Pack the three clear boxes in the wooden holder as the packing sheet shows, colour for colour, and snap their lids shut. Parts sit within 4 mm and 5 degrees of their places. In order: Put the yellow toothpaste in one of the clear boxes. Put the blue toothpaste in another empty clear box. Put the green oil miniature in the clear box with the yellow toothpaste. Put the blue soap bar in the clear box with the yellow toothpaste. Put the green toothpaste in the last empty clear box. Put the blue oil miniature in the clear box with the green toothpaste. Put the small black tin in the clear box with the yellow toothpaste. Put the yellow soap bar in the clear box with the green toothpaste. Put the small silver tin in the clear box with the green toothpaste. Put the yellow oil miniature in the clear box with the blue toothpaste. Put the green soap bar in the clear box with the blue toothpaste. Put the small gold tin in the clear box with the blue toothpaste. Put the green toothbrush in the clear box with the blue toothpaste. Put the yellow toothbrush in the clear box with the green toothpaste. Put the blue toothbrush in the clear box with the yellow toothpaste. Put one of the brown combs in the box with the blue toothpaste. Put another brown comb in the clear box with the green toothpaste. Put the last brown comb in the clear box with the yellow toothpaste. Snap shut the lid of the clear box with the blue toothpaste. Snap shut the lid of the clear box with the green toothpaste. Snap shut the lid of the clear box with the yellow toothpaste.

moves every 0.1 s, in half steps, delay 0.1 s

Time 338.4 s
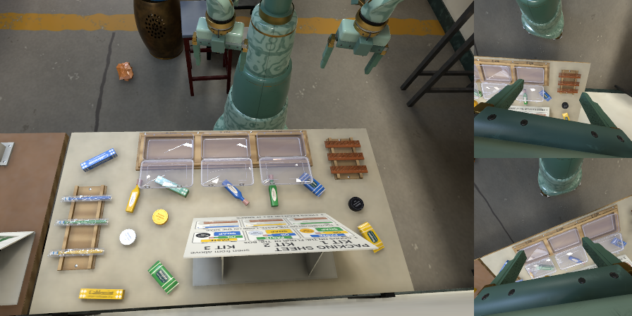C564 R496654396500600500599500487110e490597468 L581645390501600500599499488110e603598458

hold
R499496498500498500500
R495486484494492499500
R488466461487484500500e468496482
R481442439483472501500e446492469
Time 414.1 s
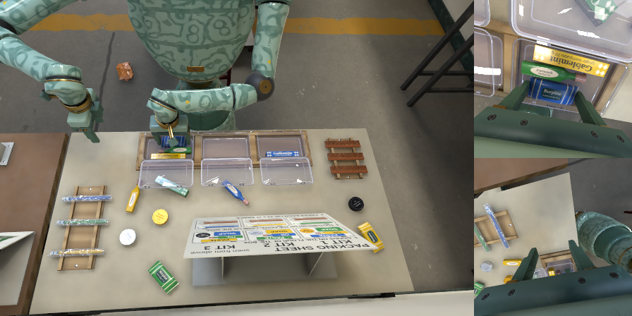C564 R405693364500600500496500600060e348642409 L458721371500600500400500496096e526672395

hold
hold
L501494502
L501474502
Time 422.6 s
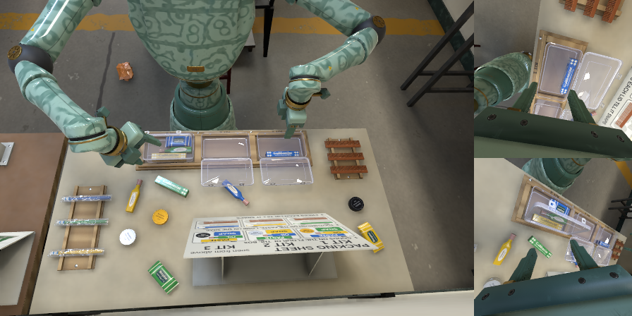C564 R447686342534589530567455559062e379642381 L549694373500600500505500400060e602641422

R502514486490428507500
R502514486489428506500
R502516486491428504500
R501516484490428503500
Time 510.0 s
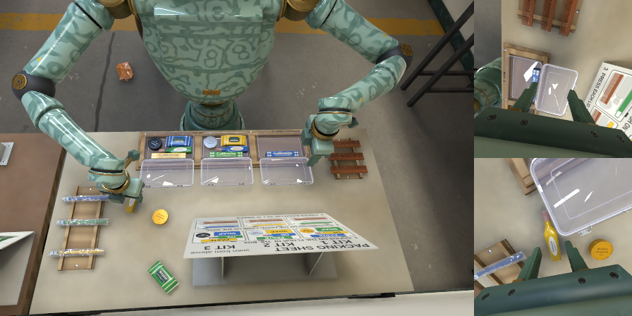C564 R429720320500600501598500482046e379653370 L564693349500600500505500400060e616643398

R500512500
hold
hold
R500498500500500500467
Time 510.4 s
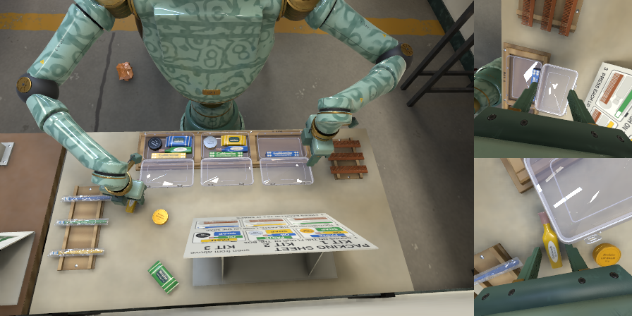C564 R429724320500600500598500482046e380654371 L564693349500600500505500400060e616643398

hold
hold
R501500502
hold
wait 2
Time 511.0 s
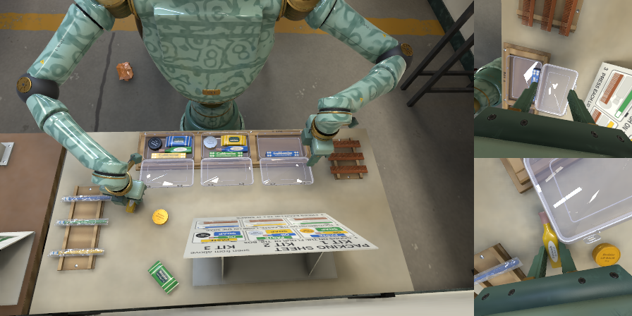C564 R430724320500600500598500482024e380654371 L564693349500600500505500400060e616643398

hold
hold
R498502501
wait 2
R498494501
R497486500
R486484498
R474484499
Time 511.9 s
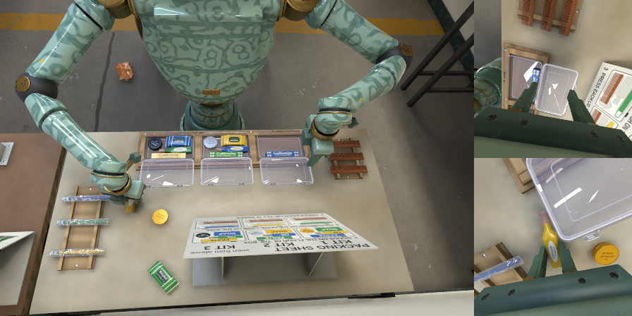C564 R428722320500600500598500482024e379653371 L564693349500600500505500400060e616643398

R480468500
R497448502500496500500
R527430509500482500500
R555424516500466500500
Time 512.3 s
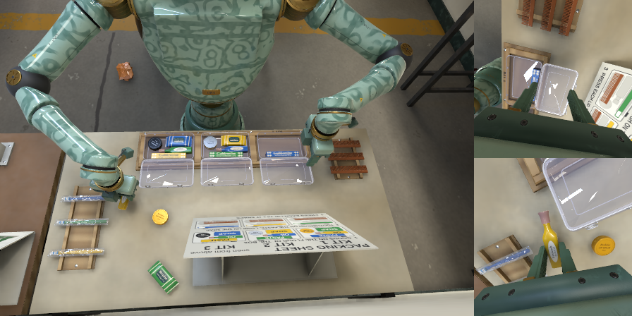C564 R428712321500600500599500487024e376649371 L564693349500600500505500400060e616643398

R581436524500458500500
R597458529501458502500
R606478530501458502500
R609492530500458500500
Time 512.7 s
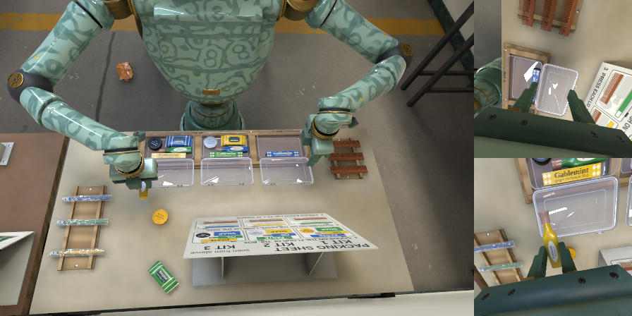C564 R447702326499600500598500518024e385646362 L564693349500600500505500400060e616643398

R610498532500456500500
R610498532499456498500
R609498530499458498500e585518473
R610498532502458499500e591518478
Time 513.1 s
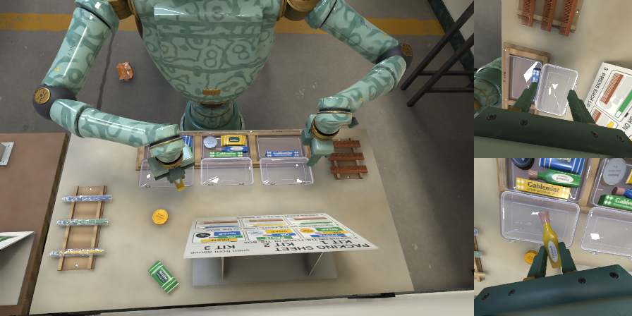C564 R471702332500600500588500548024e402649355 L564693349500600500505500400060e616643398

R610500532500458500500
R607500531499458498500
R607500531499458498500
R609500530499458498500
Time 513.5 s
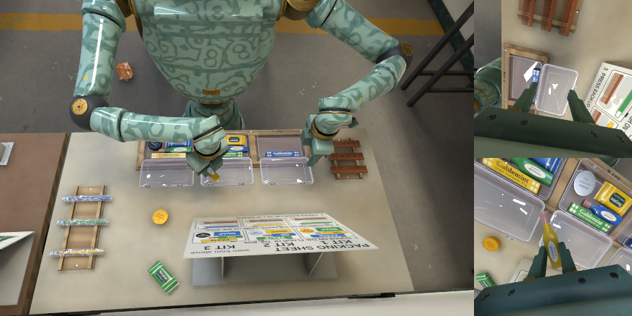C564 R494702339499600500568500573024e423650352 L564693349500600500505500400060e616643398

R609504530499458498500e604514511
R600508529499460498500e597516519
R563506520499476498500e561510514
hold
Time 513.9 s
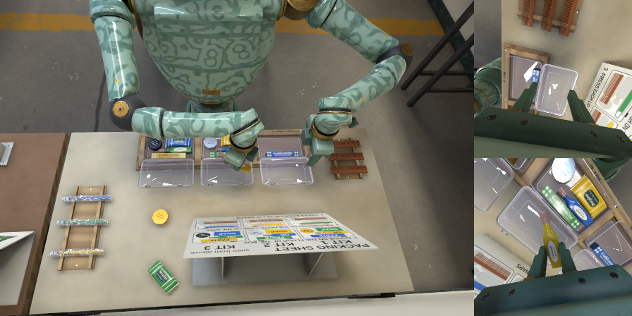C564 R514704344499600500547500588024e443652354 L564693349500600500505500400060e616643398

hold
hold
R500498500
hold
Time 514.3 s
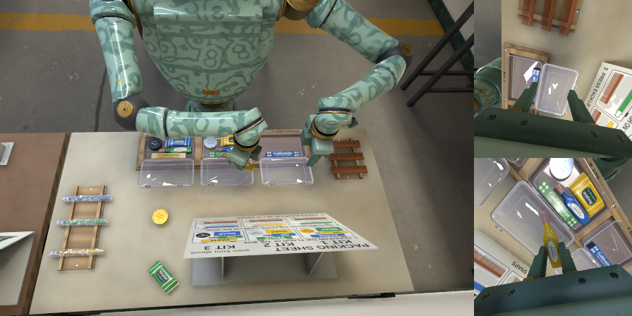C564 R514704344500600500547500588024e442653354 L564693349500600500505500400060e616643398

hold
R500498500
hold
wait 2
B500500504
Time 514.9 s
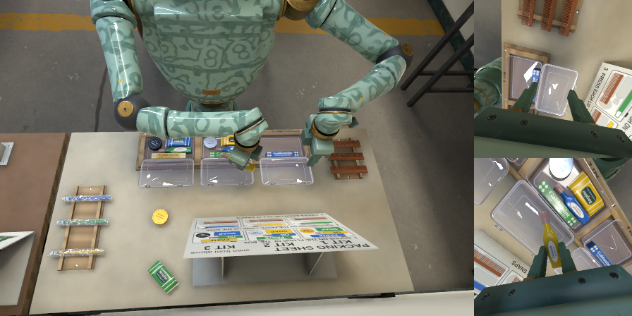C564 R514704344500600500547500588024e443652354 L564693349500600500505500400060e616643399

B500500514
B500499528
B500499542
B500499555
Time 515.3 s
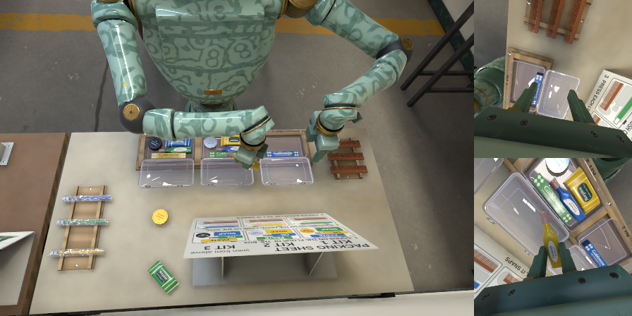C564 R521704346500600500540500592024e449653351 L571693355500600500512500401060e619643409

B500499564
B500499570
B500499573
B500499574
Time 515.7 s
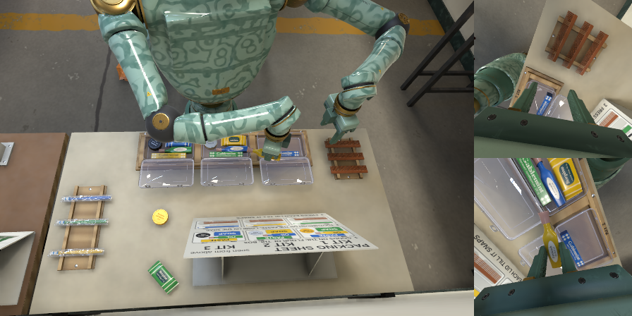C564 R540704355500600500521500598024e468652345 L586693373500600500532500405060e622643436

B501499571
B501499564
B500499554
B500500541
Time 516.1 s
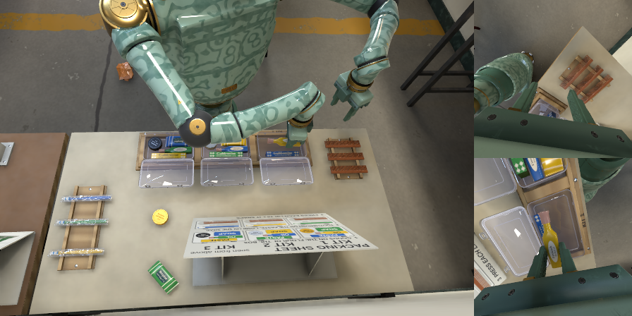C564 R555704367500600500502500600024e486652343 L597693393500600499549500413060e621643461

B500500528
B500500513
hold
hold
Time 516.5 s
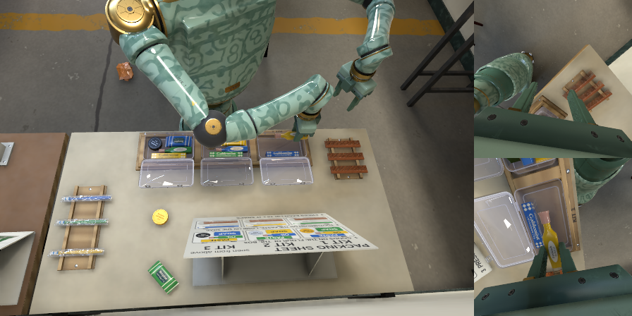C564 R559704370500600500497500600024e491652343 L599693399500600499554500416060e620643468

hold
hold
R499510498
R498518497
R498518497
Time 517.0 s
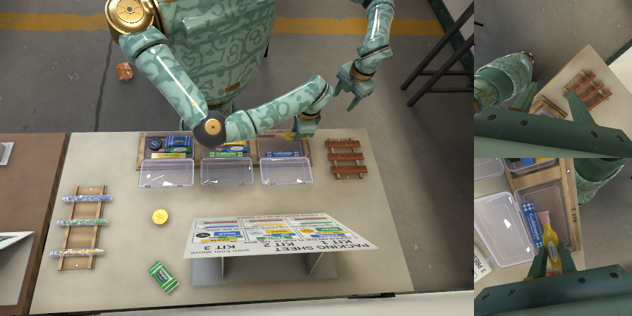C564 R558705370500600500497500600024e491654344 L599693399500600499554500416060e620643468

R499512498
hold
hold
hold
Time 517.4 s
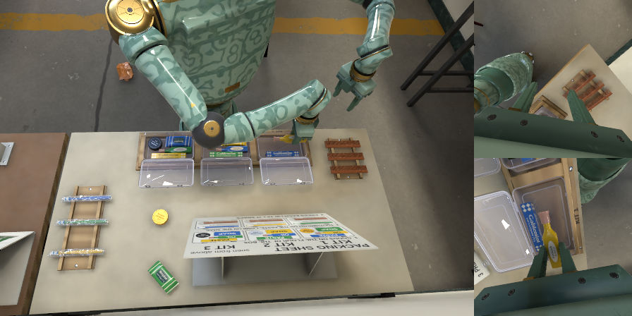C564 R558707370500600500497500600024e490655344 L599693399500600500554500416060e620643468

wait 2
R500526503501500502500
R500552503501498502500
R500558503
R500548500
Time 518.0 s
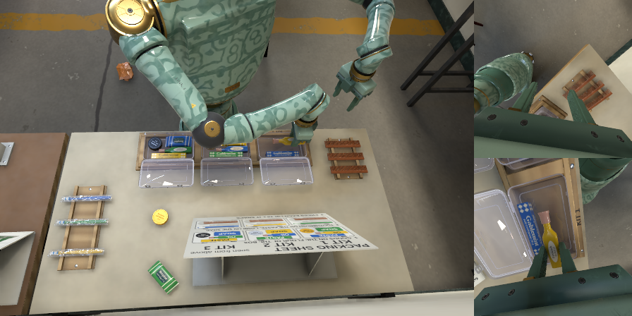C564 R558714370499600501496499600024e490659347 L599693399500600500554500416060e620643468

R498534501
R498518501500500500510
R498506501500500500505
R500496500
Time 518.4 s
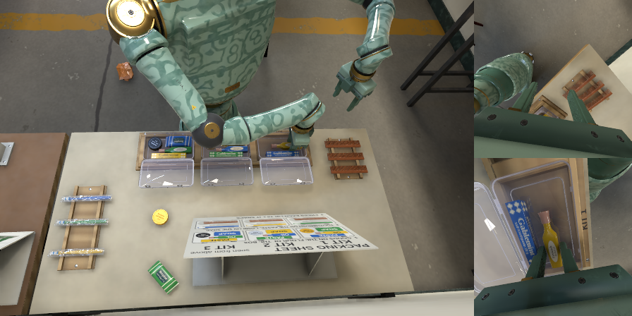C564 R558721370499600501496499600034e490662348 L599693399500600500554500416060e620643468

R500472500
R498452504
R494460525
R490478543
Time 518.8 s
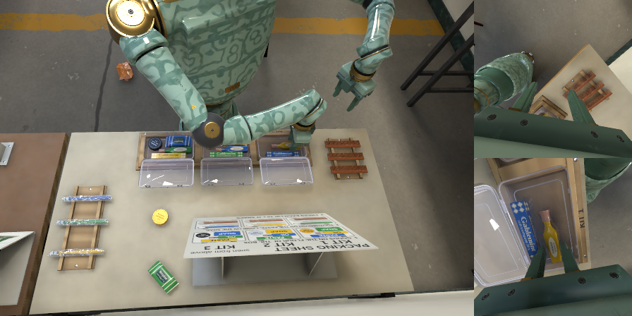C564 R558714371500600500496500600029e490658346 L599693399500600500554500416060e620643468

R492492536
R495498514
hold
R499500498500500500471
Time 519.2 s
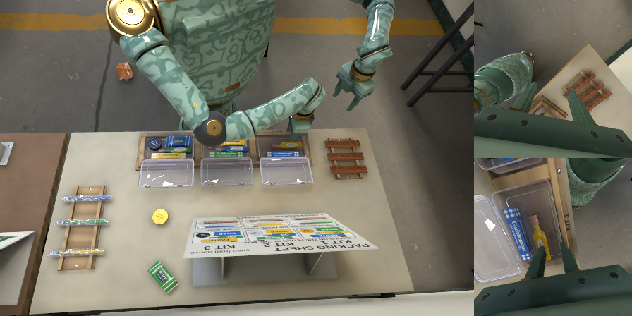C564 R557713376499600500496500600029e491658347 L599693399500600500554500416060e620643468

hold
hold
hold
R498504501
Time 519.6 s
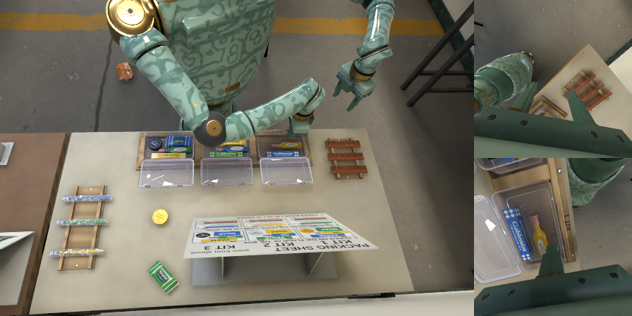C564 R557713376499600500496500600000e491658347 L599693399500600499554500416060e620643468

R498530501
R499554498
R502544486
R502516473
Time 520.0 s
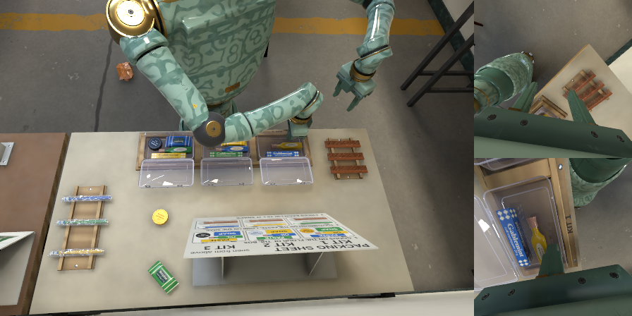C564 R557721376499600500496500600000e490662349 L599693399500600500554500416060e620643468

R500500477
R499496488
R500492500
R500488507
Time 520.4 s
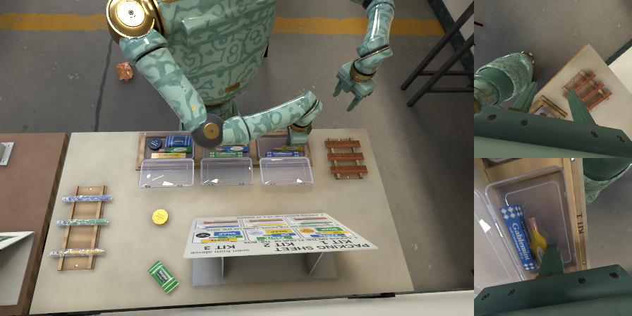C564 R557721372499600500496500600000e489662348 L599693399500600499554500416060e620643468

R500490507
hold
R497498500
hold
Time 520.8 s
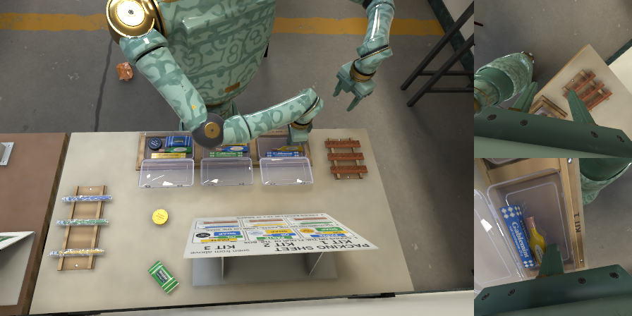C564 R557719373499600500496500600000e489661348 L599693399500600500554500416060e620643468

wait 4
R498500501
hold
hold
hold
R500464500
R495432496e500470477
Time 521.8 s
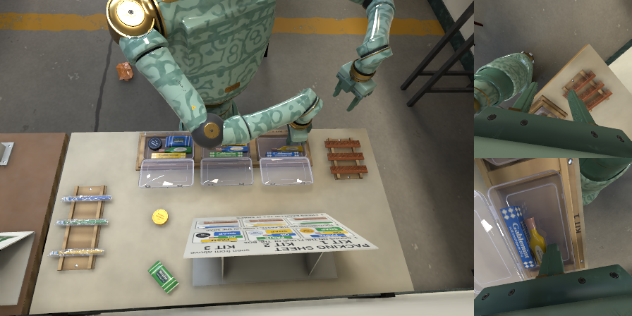C564 R557719373499600500496500600000e489660347 L599693399500600500554500416060e620643468

R467436473499500498500e472474456
R435458444e437484440
R416472430
R411474433501500502540
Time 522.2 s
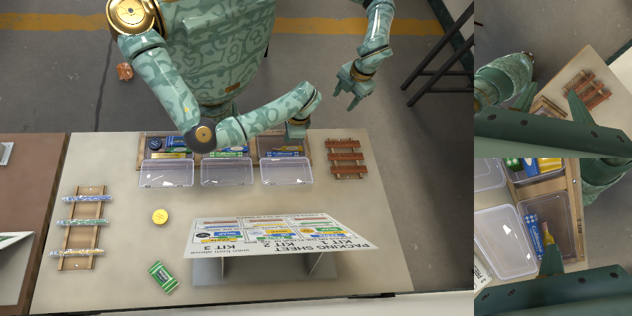C564 R548707365501600500496500600000e479656336 L599693399500600499554500416060e620643468

R409474437501500502540
R408474439500498503540
R405476442500488503540e403486466
R403476443498476501540
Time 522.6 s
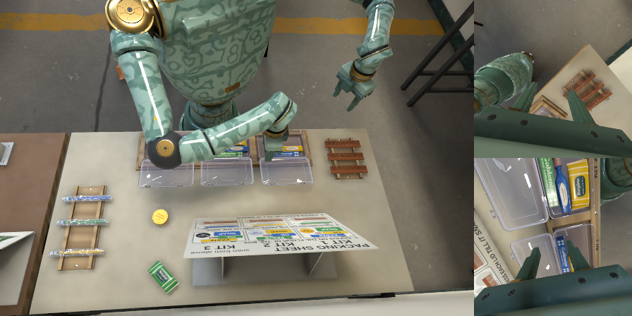C564 R529702352500600500495500600065e458652326 L599693399500600499554500416060e620643468

R403478443500468500526
R403478443500464503500
R405478445500462503500
R405476445500462503500e395484505
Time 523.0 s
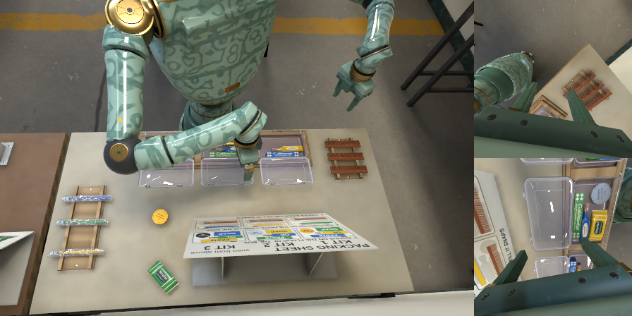C564 R509697340501600500471500596106e435648323 L599693399500600499554500416060e620643468

R405476445500462503500e399484512
R403478443500462503500
R403478443498462501500
R403476443498462501500
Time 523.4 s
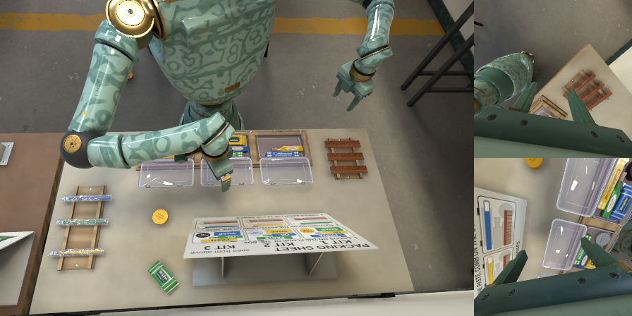C564 R489692328500600500446500584106e414644327 L599693399500600499554500416060e620643468

R405476445500468503500
R407478445500478503500
R411480440500488500500
R415482432
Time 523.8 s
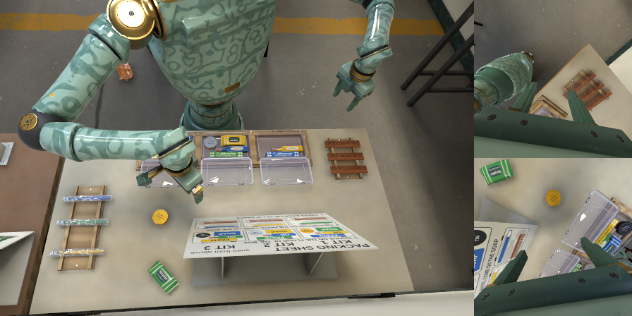C564 R469688316500600500430500571106e397636335 L599693399500600499554500416060e620643468

R428486419
R445494409
R462510401
R472526398
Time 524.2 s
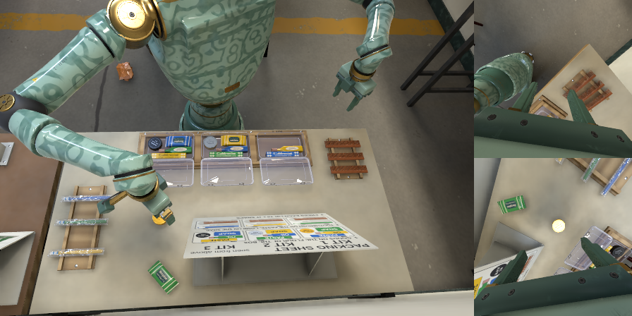C564 R454686298501600501429500571106e394634337 L599693399500600499554500416060e620643468

R480544402
R487556407498500501500
R504564414
R522568423
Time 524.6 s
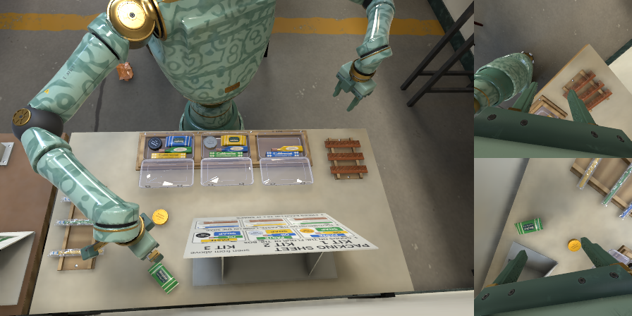C564 R450696278500600501429499571106e405642331 L599693399500600499554500416060e620643468

R531558446
R533544464
R525528481
R518516491
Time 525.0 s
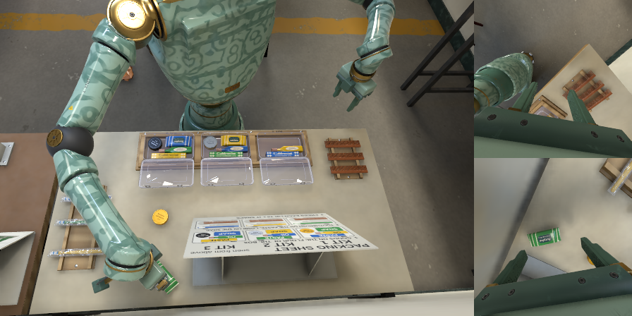C564 R455707267500600501429499570106e417648327 L599693399500600500554500416060e620643468

R510508497
hold
hold
hold
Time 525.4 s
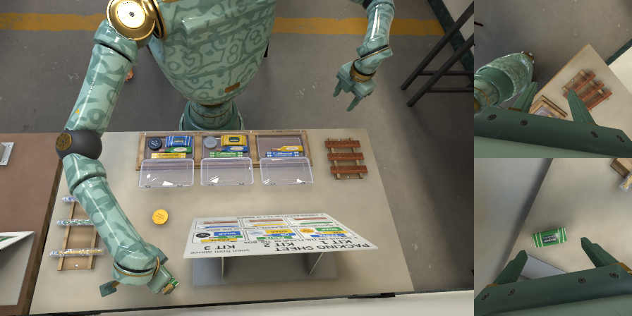C564 R457708266500600500429500570106e418649327 L599693399500600500554500416060e620643468

hold
hold
hold
R502498499
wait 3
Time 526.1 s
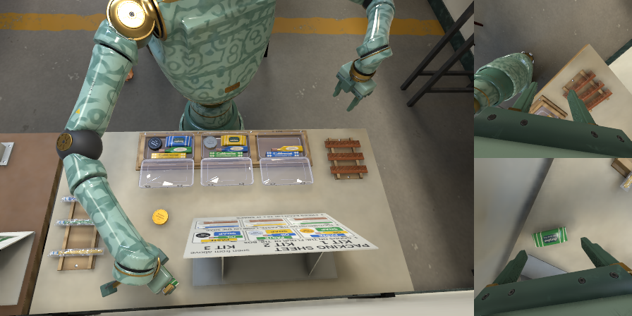C564 R457708266500600500429500570106e418649327 L599693399500600500554500416060e620643468

R505526496500502500500
R510552490
R508566491
R504562495
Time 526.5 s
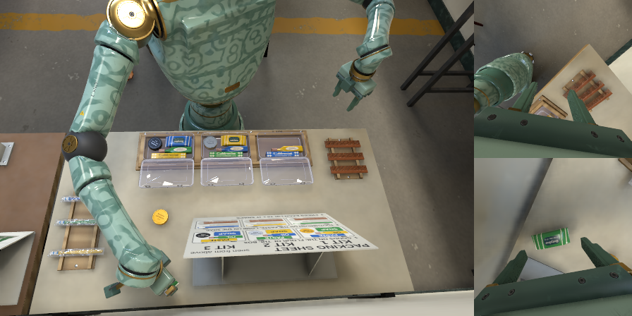C564 R459715265500600500430500571106e424652327 L599693399500600500554500416060e620643468

R502546499
R500526500
R498512501
hold
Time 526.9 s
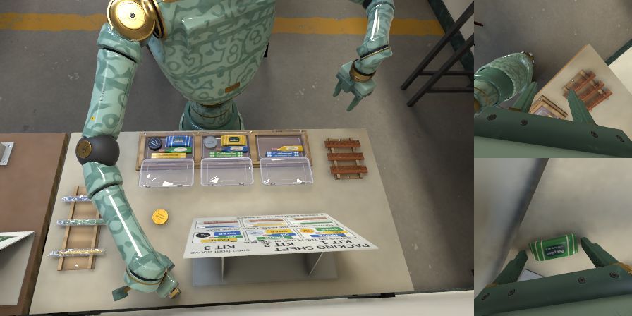C564 R459724264500600500430500571106e426655327 L599693399500600499554500416060e620643468

R500500500
R500500500500500500471
hold
hold
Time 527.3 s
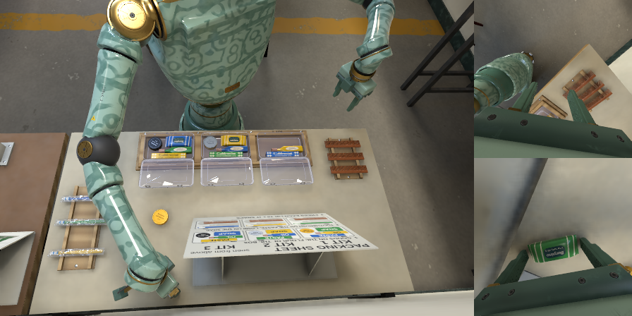C564 R459724264500600500430500571087e427655327 L599693399500600500554500416060e620643468

hold
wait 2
R500476500
R498452507500504500500
R491438537500522500500
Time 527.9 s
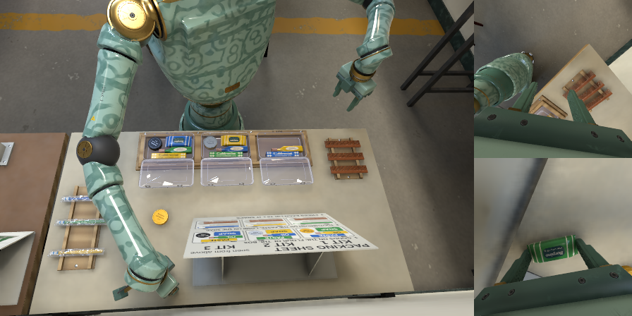C564 R459721264500600500430500571087e424653327 L599693399500600500554500416060e620643468

R482436572500538500500
R481436593502546499500
R487440601504548499500
R503452603504550499500
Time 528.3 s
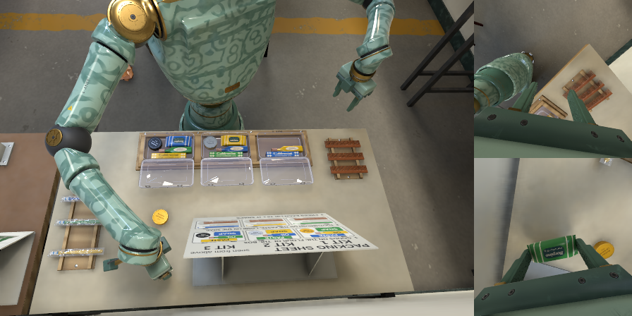C564 R456710277500600498448502585087e408649331 L599693399500600500554500416060e620643468

R520464605503550500500
R539478604503550500500
R553490598503548500500
R563498595503548500500
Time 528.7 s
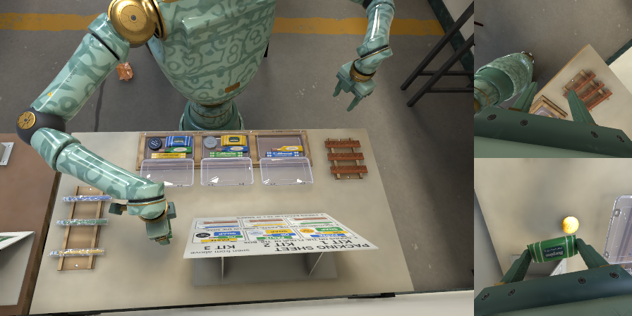C564 R460702298499600499482501598087e398642335 L599693399500600500554500416060e620643468

R568502592502550499500
R571504592502550499500
R571504592502548499500
R571504589502548499500
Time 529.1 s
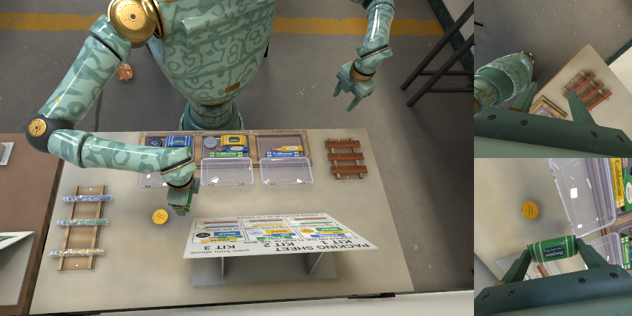C564 R476702320499600500523501597087e407646331 L599693399500600500554500416060e620643468

R576504586502550499500
R586504576502550499500
R593502562502548499500
R601502549502548499500
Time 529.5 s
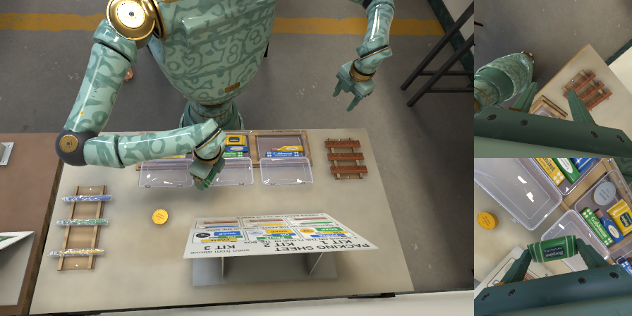C564 R493703337499600500556501583087e426651326 L599693399500600500554500416060e620643468

R608500539502550499500e615514490
R610500529502550499500e614510498
R609500524502550499500e610504506
R609500527500548497500e609498514
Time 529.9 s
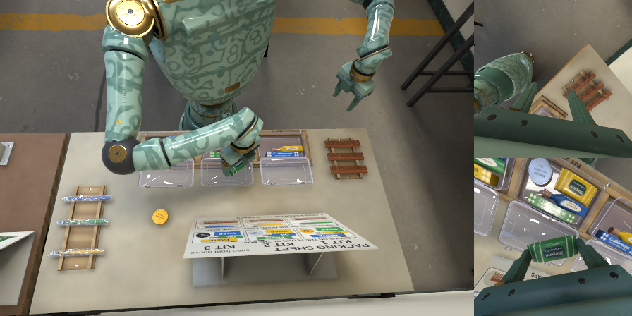C564 R516704345498600501582501558087e451653325 L599693399500600500554500416060e620643468

R608500536500548497500e605498523
R600502552500550497500e600498529
R589506567500550497500e594500537
R575508581500544497500e584502541
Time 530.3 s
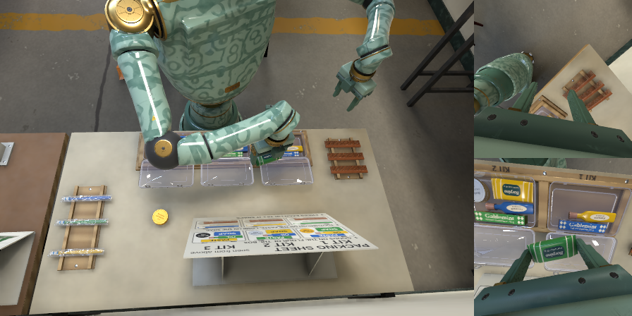C564 R539705354499600502597501525087e473652331 L599693399500600500554500416060e620643468

R560508588500536497500e574504544
R545508579502522499500
R531506560
R516504538
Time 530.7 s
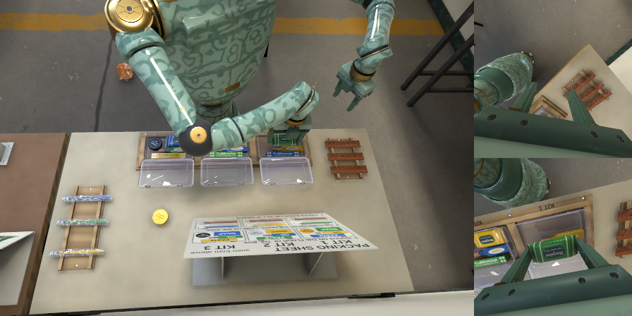C564 R551707370499600501600501503087e486652339 L599693399500600500554500416060e620643468

R509502521
R503502510
R501500504
hold
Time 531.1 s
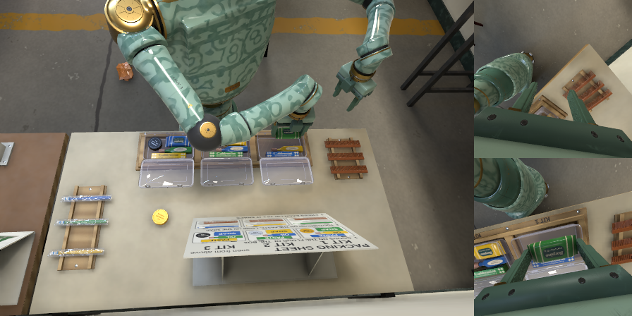C564 R553707374500600502600500503087e488653341 L599693399500600500554500416060e620643468

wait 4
R498500501
hold
hold
R498498501
hold
R497502500
R499522498
